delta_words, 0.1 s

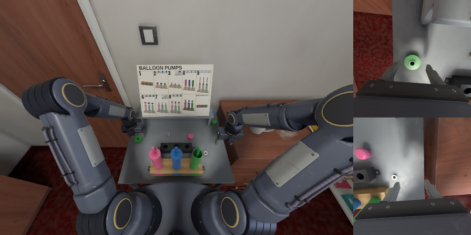R 258 622 326, 0 100 0, 100 0 1, 67. L -253 691 407, 0 100 0, 100 0 1, 76. Base. Camera 744, 0 78 63, 100 0 0

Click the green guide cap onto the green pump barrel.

R right 0 L right 1 down 10 tipaway 0 B500500500
